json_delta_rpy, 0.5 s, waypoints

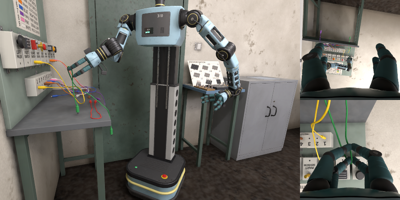R 621 -179 1034, 60 -59 -53, 71 71 1, 0, tips 18 -1 130, 19 8 130, -19 9 131, -19 -1 131. L 3 366 813, 64 -67 -39, 68 72 -12, 112, tips 19 66 131, 19 -66 131, -19 -66 131, -19 66 131. Base. Camera 1189 480 1101, -88 -41 -24, -43 90 2

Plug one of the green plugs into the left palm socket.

{"right": {"position": {"x": 72.5, "y": -25.7, "z": 14.4}, "rotation": {"roll": -1.7, "pitch": -1.1, "yaw": 0.2}, "thumb": {"thumb_x": 0.1, "thumb_y": 22.9, "thumb_z": -16.1}, "index": {"index_x": 0.0, "index_y": -36.8, "index_z": -26.8}, "middle": {"middle_x": 0.0, "middle_y": -37.6, "middle_z": -27.7}, "ring": {"ring_x": 0.0, "ring_y": 36.2, "ring_z": -30.7}}, "left": {"position": {"x": 0.2, "y": 0.0, "z": 0.0}, "rotation": {"roll": 0.1, "pitch": 0.0, "yaw": 0.0}, "thumb": {"thumb_x": 0.0, "thumb_y": 0.1, "thumb_z": 0.0}, "ring": {"ring_x": 0.0, "ring_y": 0.1, "ring_z": 0.0}}, "base": {"forward": -0.1, "left": -0.2, "turn_left": 0.0}}
